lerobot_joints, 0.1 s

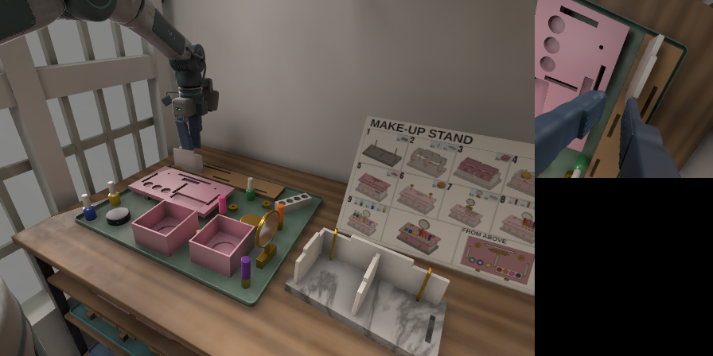R joints -18 66 52 0 62 98, 729 223 120, -1 -1 -100, 98 18 -1, 23. Torso joints 299. Base. Camera 120 -395 483, 75 44 -49, 52 -85 4
{"j1.pos": -17.8, "j2.pos": 66.3, "j3.pos": 52.3, "j4.pos": -0.2, "j5.pos": 62.1, "j6.pos": 97.8, "grip.pos": 25, "t1.pos": 299.3, "forward.pos": 0.0, "left.pos": 0.0, "turn_left.pos": 0.0}

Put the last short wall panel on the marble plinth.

{"j1.pos": -20.1, "j2.pos": 71.3, "j3.pos": 42.1, "j4.pos": 0.3, "j5.pos": 66.8, "j6.pos": 104.8, "grip.pos": 25, "t1.pos": 299.3, "forward.pos": 0.0, "left.pos": 0.0, "turn_left.pos": 0.0}
